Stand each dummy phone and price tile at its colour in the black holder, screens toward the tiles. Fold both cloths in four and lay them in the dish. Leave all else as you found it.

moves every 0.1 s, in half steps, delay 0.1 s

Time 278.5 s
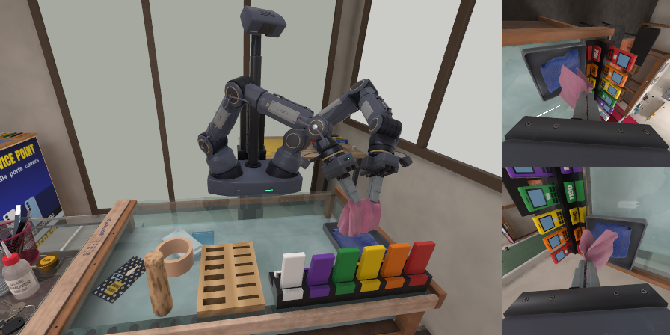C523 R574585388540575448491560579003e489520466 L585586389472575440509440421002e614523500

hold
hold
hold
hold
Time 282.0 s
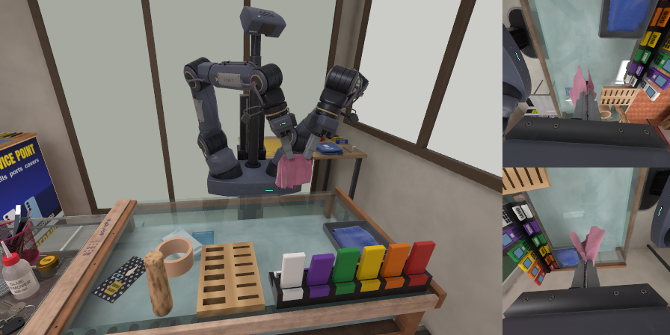C523 R528562414535594498492505600003e453507472 L540562416467594493509495400002e596514489

R482496511 L484496511
hold
hold
hold
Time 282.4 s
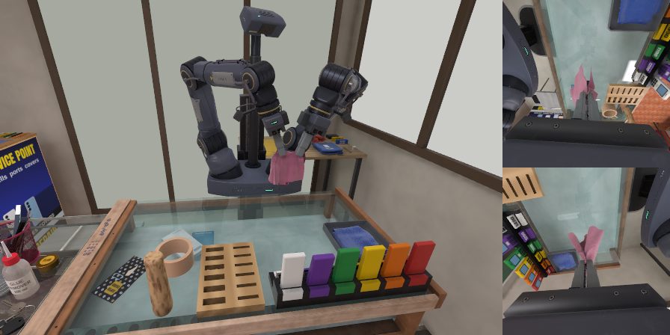C523 R524561417534594503493500600003e450506473 L536562418466594497508500400002e595514487

L498498502
hold
hold
hold
hold
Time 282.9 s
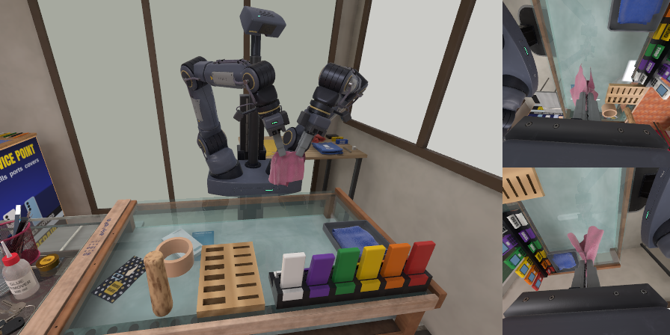C523 R524561417534594502493500600003e450506473 L536561418466594497508500400002e595514487

hold
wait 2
R498498502500500500537
hold
hold
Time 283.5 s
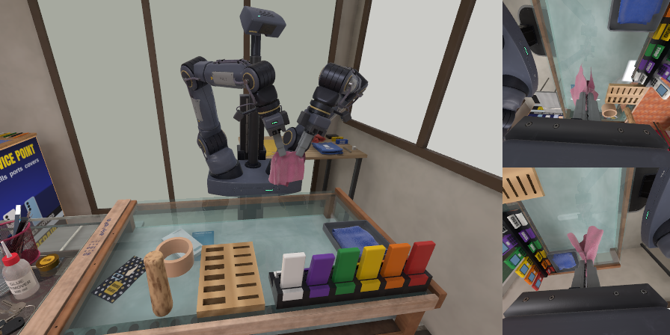C523 R524561417534594502493500600003e450506473 L536561418466594497508500400002e595514487

hold
hold
hold
R492496501
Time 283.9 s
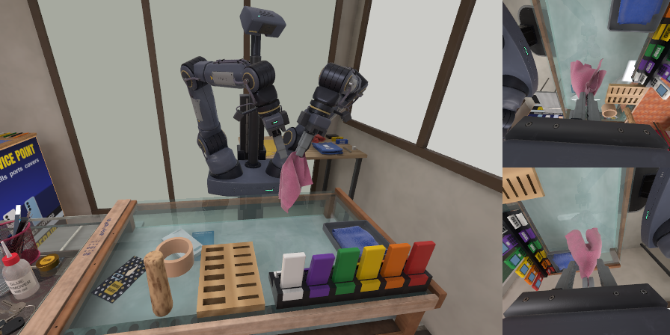C523 R524561417534594503493500600040e450506473 L536561418466594497508500400002e595514487

R482486501 L500498502501500496500
R465480500 L501498504501500492500
R451480499500500498500 L501498504502500487500
R440490496501500494500 L503498504501500486500
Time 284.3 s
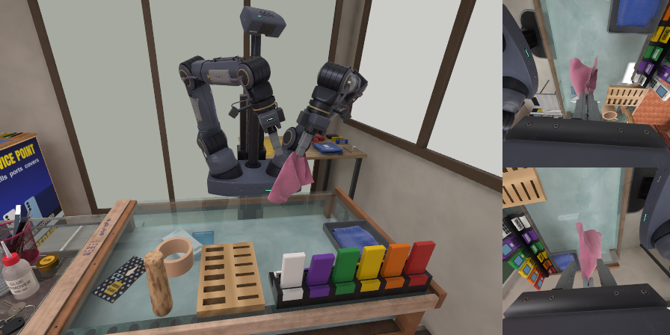C523 R519558416534594502492500600040e449506474 L536561418469595498508500400002e594514486

R437506497500500490500 L502498502501500486500
R437520497502500489500 L502498502501500486500
R435526497502500487500 L502496502501500486500
R437528497502500487500 L502496502501500486500
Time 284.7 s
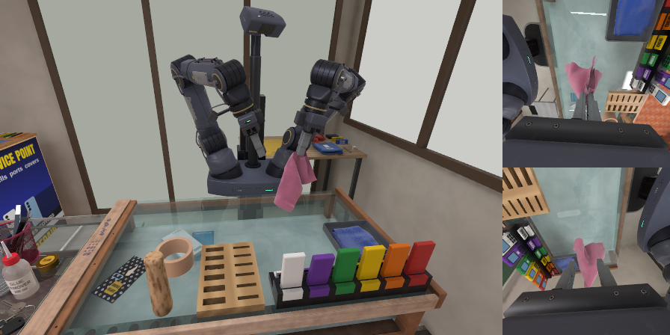C523 R506560415541591503493500600040e440505479 L537561418480598499508500400002e591514484

R435530497500500488500 L503496504501500486500
R443526498500500490500 L505498503500500488500
R453520498501500492500 L505498503500500490500
R471512499501500494500 L503498504501502494500
